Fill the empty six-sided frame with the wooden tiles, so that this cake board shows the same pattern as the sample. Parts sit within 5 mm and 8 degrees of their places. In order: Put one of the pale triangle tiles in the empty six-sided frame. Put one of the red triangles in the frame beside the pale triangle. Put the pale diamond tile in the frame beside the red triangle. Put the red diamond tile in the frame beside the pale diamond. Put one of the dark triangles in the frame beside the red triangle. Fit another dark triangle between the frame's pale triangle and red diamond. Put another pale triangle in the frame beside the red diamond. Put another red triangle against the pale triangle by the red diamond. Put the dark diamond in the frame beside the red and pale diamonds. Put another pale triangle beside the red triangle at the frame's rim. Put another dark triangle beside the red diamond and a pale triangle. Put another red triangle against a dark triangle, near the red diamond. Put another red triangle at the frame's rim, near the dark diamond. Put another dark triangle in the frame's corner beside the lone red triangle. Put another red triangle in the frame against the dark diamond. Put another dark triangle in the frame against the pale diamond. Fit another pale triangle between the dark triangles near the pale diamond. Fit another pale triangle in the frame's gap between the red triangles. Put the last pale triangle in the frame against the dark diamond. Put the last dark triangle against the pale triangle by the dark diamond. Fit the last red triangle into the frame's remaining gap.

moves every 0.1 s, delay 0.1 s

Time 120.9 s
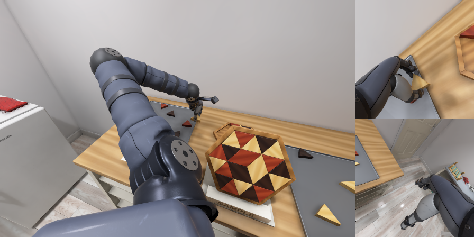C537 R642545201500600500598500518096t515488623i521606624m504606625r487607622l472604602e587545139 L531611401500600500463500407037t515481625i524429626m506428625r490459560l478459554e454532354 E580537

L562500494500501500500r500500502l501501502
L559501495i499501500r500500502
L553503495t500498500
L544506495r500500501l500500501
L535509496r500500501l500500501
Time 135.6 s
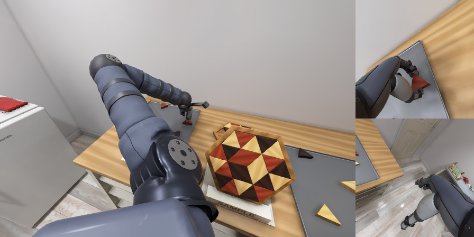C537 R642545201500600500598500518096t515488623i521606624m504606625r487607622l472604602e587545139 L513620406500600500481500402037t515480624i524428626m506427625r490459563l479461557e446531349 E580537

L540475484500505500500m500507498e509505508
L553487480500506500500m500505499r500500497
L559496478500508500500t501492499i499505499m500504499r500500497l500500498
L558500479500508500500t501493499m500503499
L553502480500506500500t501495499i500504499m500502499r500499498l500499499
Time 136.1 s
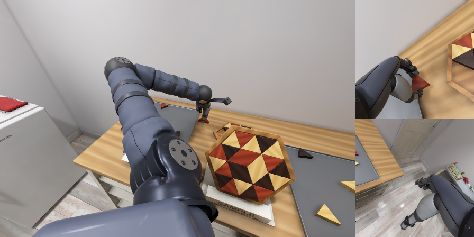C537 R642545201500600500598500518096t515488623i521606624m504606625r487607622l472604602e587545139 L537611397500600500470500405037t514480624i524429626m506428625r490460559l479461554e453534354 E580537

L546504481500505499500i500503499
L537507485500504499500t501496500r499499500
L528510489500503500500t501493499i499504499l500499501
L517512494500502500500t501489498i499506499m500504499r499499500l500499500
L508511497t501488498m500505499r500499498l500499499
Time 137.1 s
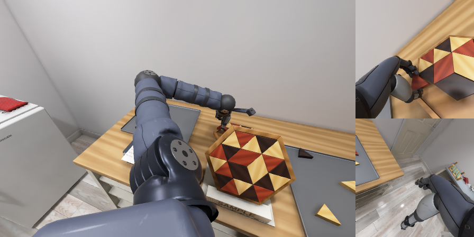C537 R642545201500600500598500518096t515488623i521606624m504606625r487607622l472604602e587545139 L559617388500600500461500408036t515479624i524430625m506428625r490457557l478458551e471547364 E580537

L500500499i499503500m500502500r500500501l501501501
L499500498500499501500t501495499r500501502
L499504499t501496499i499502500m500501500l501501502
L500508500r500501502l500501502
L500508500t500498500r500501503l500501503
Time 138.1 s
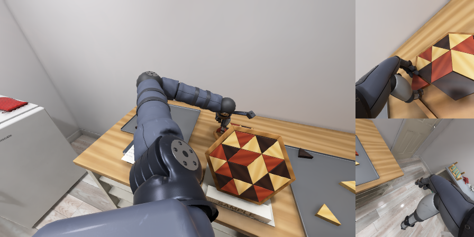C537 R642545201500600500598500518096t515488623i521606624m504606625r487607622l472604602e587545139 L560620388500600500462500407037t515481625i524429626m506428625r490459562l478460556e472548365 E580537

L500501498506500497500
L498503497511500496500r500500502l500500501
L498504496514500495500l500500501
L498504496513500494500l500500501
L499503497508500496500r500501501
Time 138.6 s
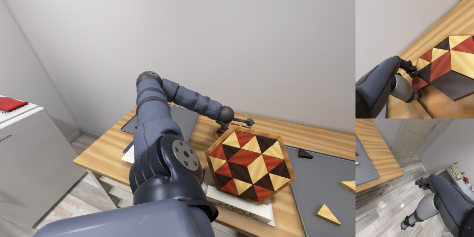C537 R642545201500600500598500518096t515488623i521606624m504606625r487607622l472604602e587545139 L560621387507598518463520409038t515481625i524429626m506428625r490459563l479460557e472548365 E580537

Lt500499500l500500501
hold
hold
Li500501500m500500499
L500500501t500499500i500501500m500499500
Lt500501500i500498500m500498500
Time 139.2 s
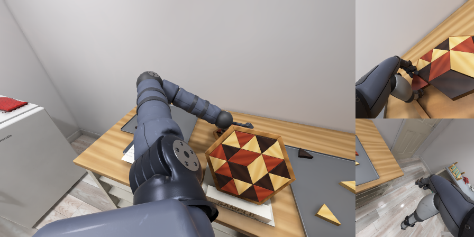C537 R642545201500600500598500518096t515488623i521606624m504606625r487607622l472604602e587545139 L559621387508597521463523410038t515481625i524429626m506428625r490460564l478460558e472548365 E580537

L501498501t500503500i500497500m500497501
L500491501500499500500t500504500i500495500m500496500
L497483502500498500500t500508500i500490500m500492500
L486477510499496500500t500505500r500500501l500500501
L475476520498493501500
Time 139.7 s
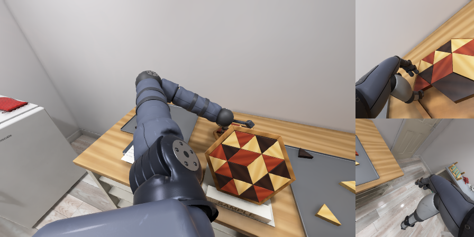C537 R642545201500600500598500518096t515488623i521606624m504606625r487607622l472604602e587545139 L559618387508597521464522409048t514486625i525423626m506422626r490460564l478460558e471547364 E580537

L463483530498489501500i499499500e475483489
L455491537497487501500r500500501
L452497539497486501500
L451499539497484501500
L451500539496483500500l501501501
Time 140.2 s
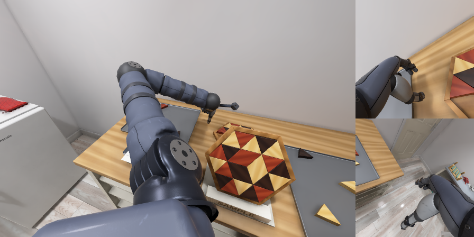C537 R642546201500600500598500518096t515488623i521606624m504606625r487607622l472604602e587545139 L539611403503598518483518403056t514489625i524418626m506418625r490460566l478460559e459538358 E580537

L452500540496483500500
L452500540497483500500
L451500539497482500500
L451500539496482500500
L451499539496482500500
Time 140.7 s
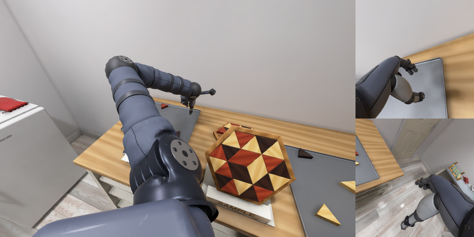C537 R642546201500600500598500518096t515488623i521606624m504606625r487607622l472604602e587545139 L510611426498600510518510402056t514489625i524418626m506418625r490460566l479461560e454533354 E580537

L452499539497483499500
L452500539497484499500
L451501539497484499500
L453504538498485499500
L459511533499488499500
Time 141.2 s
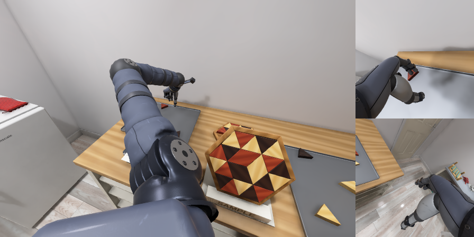C537 R642546201500600500598500518096t515488623i521606624m504606625r487607622l472604602e587545139 L484611447499600502547502412056t514489625i524418626m506418625r490460566l479461560e458539358 E580537

L466518527499490500500
L478524518499493500500
L489526509500495500500
L497521503
L499513500
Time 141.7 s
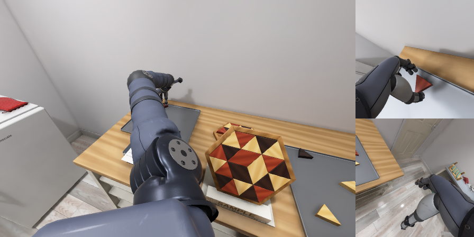C537 R642546201500600500598500518096t515488623i521606624m504606625r487607622l472604602e587545139 L471621457500600500559500419056t514489625i524418626m506418625r490460566l479461560e466547362 E580537

L500506499
hold
L500501500
hold
Lt501497500i500503500m500504500
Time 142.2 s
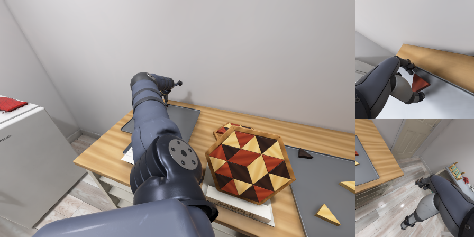C537 R642546201500600500598500518096t515488623i521606624m504606625r487607622l472604602e587545139 L471625457500600500560500420056t514489625i524418626m506418625r490460566l479461560e467549363 E580537

L500500500t501490500i500510500m500505500
L500501500i500505500m500505500
Lt500496500i500506500m500505500
Lt500497500m500505500
Lt500498499i500504499m500501499
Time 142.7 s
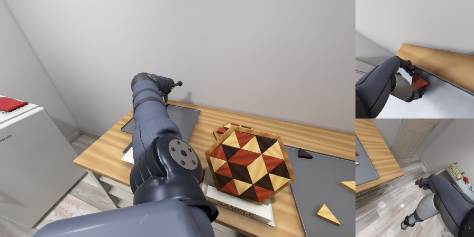C537 R642546201500600500598500518096t515488623i521606624m504606625r487607622l472604602e587545139 L471625457500600500560500420041t515481625i524426626m506424626r490460566l479461560e468549363 E580537

Lt500492499i500505499m500502499r500500498l500499498
Lt501488497i499507498m500503498r500500497l501500497
Li499505499m500504499
Lt501489498i499507499m500506499r500500497l501500497
L500498500r500500497
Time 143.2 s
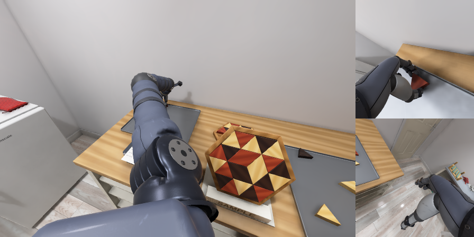C537 R642546201500600500598500518096t515488623i521606624m504606625r487607622l472604602e587545139 L471625457500600500560500420036t515478624i524428625m506425625r490460563l479461557e468549363 E580537

L500490500500501500500l500500497
L501482498500503500500i499506499r500500497l500500498
L507473491500510500500t500491498i499505499m501504499l500500498
L516468482500518500500t500493499i499504499m501503499r500499497l500499498
L528474469500526500500t500494499e464474478
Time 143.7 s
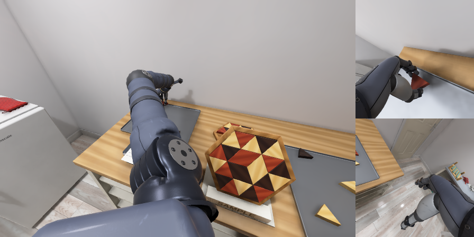C537 R642546201500600500598500518096t515488623i521606624m504606625r487607622l472604602e587545139 L473617455499600500551501414036t515478624i524429625m506426625r490460559l479461553e459541359 E580537

L537485459499532500500t501495499i499503499m500502499l500499499
L541494455499535499500t501494499r499498500l500499500
L540499457499536499500t501493499i499504500m500503500r499498500l500499500
L538501458499536499500t501490498i499505499m501504499r499498499
L536501460499536499500t501489498i499506499l500499499
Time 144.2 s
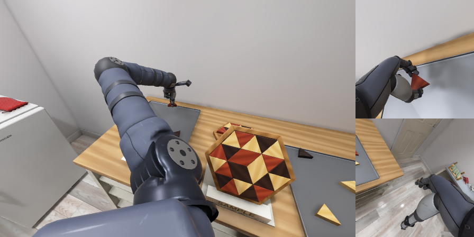C537 R642545201500600500598500518096t515488623i521606624m504606625r487607622l472604602e587545139 L492610434499600500493500400036t515479624i524429626m506426625r490458558l478459552e445532348 E580537

L534501462500536500500m501505499
L533500463500535500500t500491498r500499499
L533500465499535499500m500504499l500500499
L532501466499534499500t501492499i499505499
L532501466499535499500e493527502
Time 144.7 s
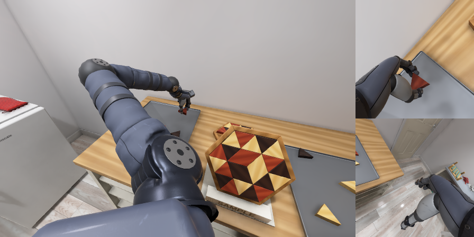C537 R642545201500600500598500518096t515488623i521606624m504606625r487607622l472604602e587545139 L510610414499600501434500425036t514478624i524429625m506426625r490457556l478458551e439536345 E580537

L532501465499536500500l501500500
L534501464499536500500t501492499m500503500r500501500
L534501464499536500500t501493499l501500501
L535500463499536500500i499504500r500501501
L535500462499536499500t500494499l500501501
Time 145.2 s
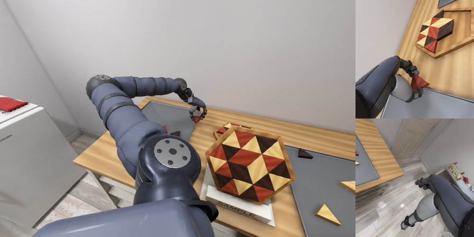C537 R642545201500600500598500518096t515488623i521606624m504606625r487607622l472604602e587545139 L528611395499600501402500481036t515479624i524429625m505426625r490457557l478458551e441548349 E580537

L536500461499536499500t500495499i499503499m501502499r500501502l500501502
L536500460500536500500t500497499i499503499r500501502
L538500459500536500500t500497500m501501500r500501503l501501503
L540500458499535500500t501496500
L538502460499531500500t501491499i499504499m500503499
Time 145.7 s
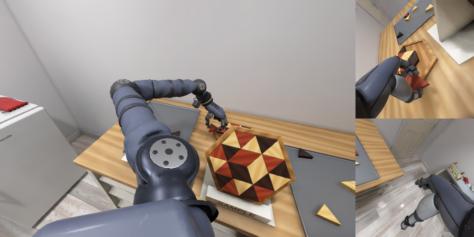C537 R642545201500600500598500518096t515488623i521606624m504606625r487607622l472604602e587545139 L548611374500600501412500547037t515480624i524429625m506426625r490459560l478460554e458553360 E580537

L533504464500526500500t501489498i499505499m500504499r500499498l500499499
L526507470500519500500t501492498l500499498
L519510477500514500500t501494499i499504500m501503500
L512512487500509500500t500496500i499503500m501502500
L506511494499506500500r500500501l501500501
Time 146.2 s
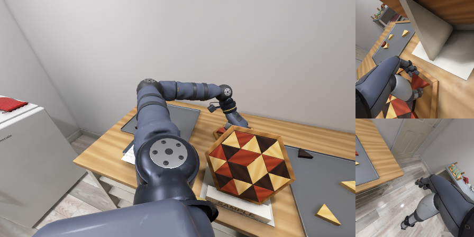C537 R642545201500600500598500518096t515488623i521606624m504606625r487607622l472604602e587545139 L563614358500600501436499577036t515479624i524429626m506426625r490458559l478459553e474555365 E580537

L502507498
Lt501496499i499502499r500501502l500501502
Lt501497499m500501499r500501502l500501502
Lr500501502l500501502
Li499502500r500501502l501500502
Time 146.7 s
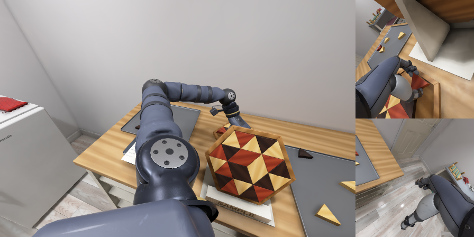C537 R642545201500600500598500518096t515488623i521606624m504606625r487607622l472604602e587545139 L564617357500600500439500579037t515480624i524429625m506426625r490459561l478460555e475556366 E580537

L499499501t501493499i499503500m500503500
L498500502t501489498i499506499m500505499r500500499l500500499
L499506502t501488498i499507499r500500497l500500498
L500512501t501490499i499506499
L500510500t501493499i499504499m501503499r500500497l501499498
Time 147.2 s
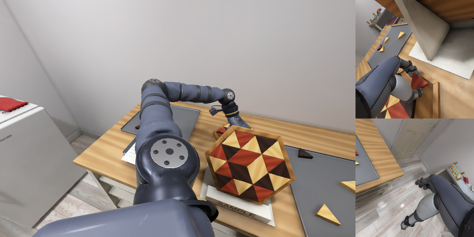C537 R642545201500600500598500518096t515488623i521606624m504606625r487607622l472604602e587545139 L563619358500600500439500579036t515478624i524430626m505426625r490459560l478460555e476556366 E580537

L500506499t500495499r500499498
L501502499501499500500t500496499i499503499m501502499l500499499
L502500499i499502500m500501500r500499501l500500501
L502499499t500496500r500500502
Lt501493499i499503500m500502500
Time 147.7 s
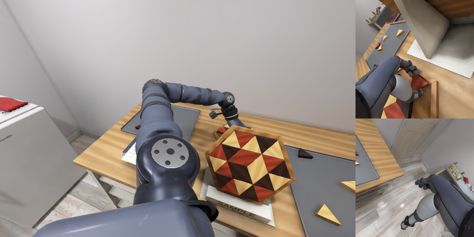C537 R642545201500600500598500518096t515488623i521606624m504606625r487607622l472604602e587545139 L564621357500600500438499579037t515479624i524429626m506426625r490459559l479459554e476556366 E580537

L500501500499500499500i499504499m501503499
L500503500497500498500t501495499
L499505501497500497500t500496499i499503499m501502499
L499504501498500498500t500497500
L499502501499500499500t500495500r500500501l500501501
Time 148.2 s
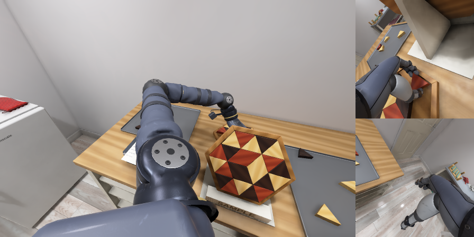C537 R642545201500600500598500518096t515488623i521606624m504606625r487607622l472604602e587545139 L564622357503600497438504579037t515479624i524429625m506426625r490459560l479459555e476556366 E580537

L500501500t501491499i499504500m500503500
Lt501490498i499504499r499499498l500500499
Lt500493499
Lt500496499i499503499m500502499r500500499
Lt500499500i500501500m500501500r501501501l500500501
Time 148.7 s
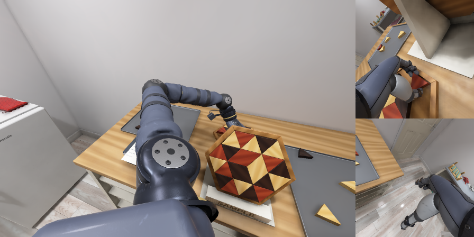C537 R642545201500600500598500518096t515488623i521606624m504606625r487607622l472604602e587545139 L564623357503600497438505579036t515478624i524429625m506426625r490458559l478460554e476556366 E580537

L500500499t500501500i500499500m500499500r501500502
Lt500502500i500498500m500498500r500500501
L501498499t500503500i500496500m500496500r500500501
L500490500t500504500i500495500m500495500
L498482501499501500500t500508500i499490500m501491500r500500502l501501502
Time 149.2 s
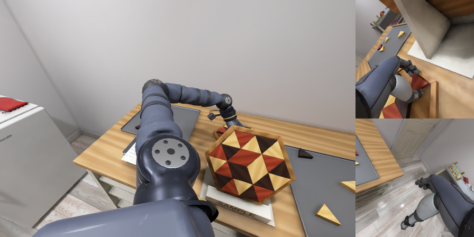C537 R642545201500600500598500518096t515488623i521606624m504606625r487607622l472604602e587545139 L564622357503600497439505579042t515482625i524426625m505423625r491459561l478460555e475556366 E580537

L486476505499502502500i499492500m501495500r500501503l501501503
L472474510499504503500t500504500i499495500m501499500l501501503
L457481516498505504500i500499500r500501503l500500502e474499494
L447490520497506505500m500501500e472500491
L443497521497507506500l500500501e472499490
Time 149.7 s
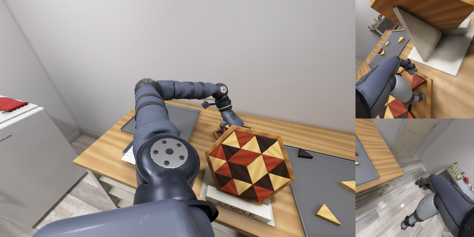C537 R642545201500600500598500518096t515488623i521606624m504606625r487607622l472604602e587545139 L553612361499600495442504582056t515488625i523418626m506418625r491460564l479461558e468555364 E580537

L442500521497508507500
L442500521498508508500
L442501522498508508500
L442502522498508507500
L443505521498507507500
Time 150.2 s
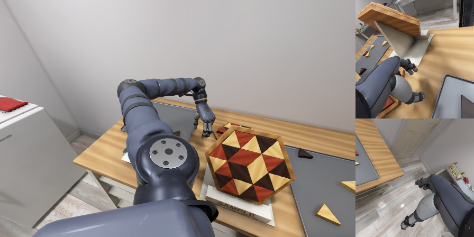C537 R642545201500600500598500518096t515488623i521606624m504606625r487607622l472604602e587545139 L521611372487599491454502589055t515488625i524418626m506418625r491460565l479461559e455553358 E580537

L450512518499506506500
L460520514499505505500
L475525509499504504500e501504501
L487527505500503503500
L496522502
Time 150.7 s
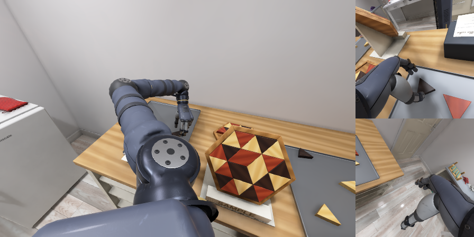C537 R642546201500600500598500518096t515488623i521606624m504606625r487607622l472604602e587545139 L497620381477597490463501593055t515488625i524418626m506418625r491460565l479461559e452553357 E580537

L498514500
L500506500
hold
hold
hold
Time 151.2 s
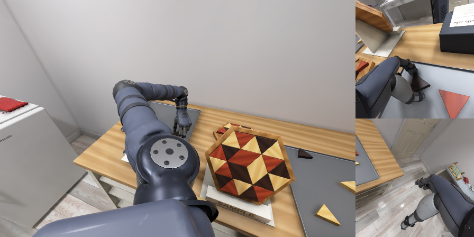C537 R642546201500600500598500518096t515488623i521606624m504606625r487607622l472604602e587545139 L496625381476597491464500593055t515488625i524418626m506418625r491460565l479461559e453553357 E580537

Lt500495500i500508500m500505500
L500501499i500510500
Li500505500m500505500
L500500500t500496500i500504500m500505500
Lt500496500m500505500
Lt500496500
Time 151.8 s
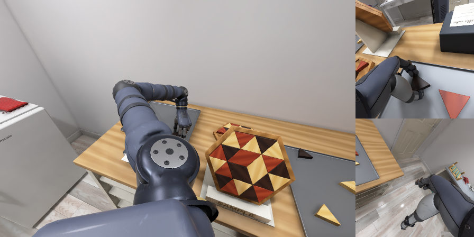C537 R642546201500600500598500518096t515488623i521606624m504606625r487607622l472604602e587545139 L496626381476597491464500593042t515483625i524426626m506425625r491460565l479461559e453553357 E580537

Lt500498500m500501500
L500499500t501494499i499504499m500502499r499500499l500500499
L500492500t501490498i499506499m500504499r499500497l500500497
L501483499500498500500t501489498l501500497
L508474497500492500500t500489498i499507499m500507499r500500497
L517469495501485499500m500507498r500500497l501499498
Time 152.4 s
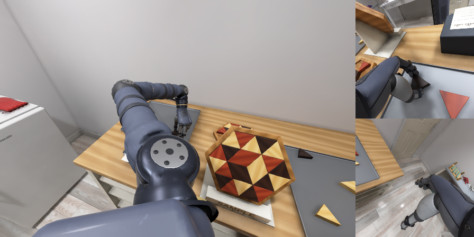C537 R642546201500600500598500518096t515488623i521606624m504606625r487607622l472604602e587545139 L497622381476597491463500593037t515480624i524428625m506427625r490460563l479461557e452553356 E580537

L533474491501477498500i499507499l501499498
L547483488502471497500t501490499m500505499r500500497l500500498
L553492487502468497500t501492499i499505499m500504499r500499497l500500498
L553497487502467497500t500494499i499504499m501503499l500500498
L552500486503466497500t500495499m501502499l500499499
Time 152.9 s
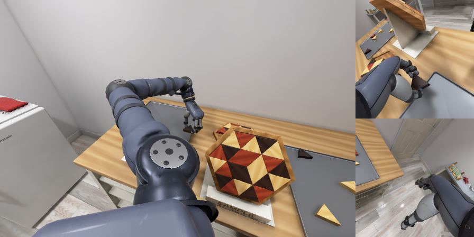C537 R642546201500600500598500518096t515488623i521606624m504606625r487607622l472604602e587545139 L519611375486598484423499564036t515480624i524429626m506428625r490460559l479460554e448552354 E580537

L550500486503466498500t500496500i500503500m501501500r500498500
L548500487503469498500t500497500i500502500r500499502l500500501
L545501488503472498500l501500502
L542504489503475499500r500500502e511494506
L539506489503479499500m500501499r500501502l501500502e517496509
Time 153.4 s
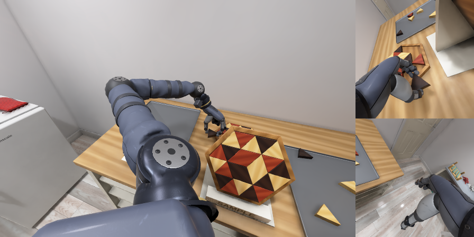C537 R642546201500600500598500518096t515488623i521606624m504606625r487607622l472604602e587545139 L545611369497599485401499512038t514481625i525429626m506428625r490459560l479460554e451548356 E580537

L532508491503484499500t501498499r500501502
L524511493502488499500r500501502l500501502
L514512495501492499500i499502499r500500502
L507510497501495499500t500496499m500501500
L502506499t500491499i499504499m500503500r500499500
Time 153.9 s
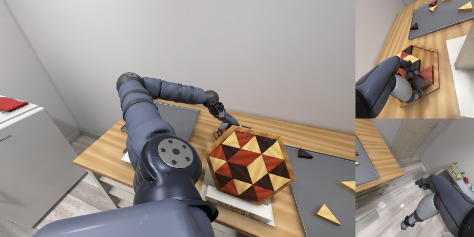C537 R642546201500600500598500518096t515488623i521606624m504606625r487607622l472604602e587545139 L558616365501599487401500489038t515481624i524429626m506428625r490460563l479461557e457547359 E580537

Lt501487498i499506499m500504499r500500497l500499498
Li499507499m500505499
Lr500500497l501499498
Lt501491499r500500497l501499498
L500500501t501492499i499505499m501504499l500499498
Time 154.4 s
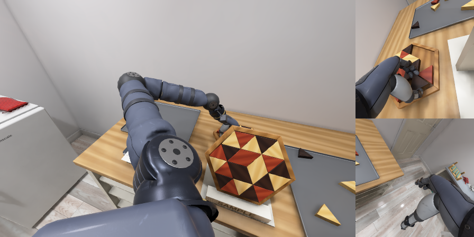C537 R642546201500600500598500518096t515488623i521606624m504606625r487607622l472604602e587545139 L558617365502599488401500487036t515480624i524430625m506428625r490459560l479460554e458547359 E580537

L500501503t501493499i499504499m501503499r500499498l500500498
L500504502t500495499i499503499m501502499l500500499
L500507501t500496500i499502500m500501500r499499500
L500507500t500497500r499500502l500500501
L500504500t501495500i499503500m500502500l500501502
